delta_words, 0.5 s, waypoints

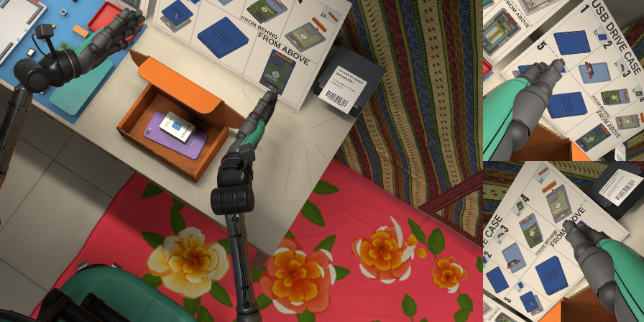R -19 1033 405, -51 18 84, 83 36 43, 29, tips 55 104 74, 27 144 97, 4 154 102, -18 145 97, -40 123 85. L -193 1037 515, 98 17 -11, -4 -36 -93, 29, tips 56 -104 74, 27 -143 96, 4 -153 102, -17 -145 97, -40 -123 85. Base. Camera 1237, 1 97 26, 100 -1 0

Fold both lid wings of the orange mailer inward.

R left 11 up 1 away 7 cw 1 tipleft 1t500500500r500500500 L right 12 up 1 near 8 tipaway 0t500500500m501500500r500501500l500500500 B500500500
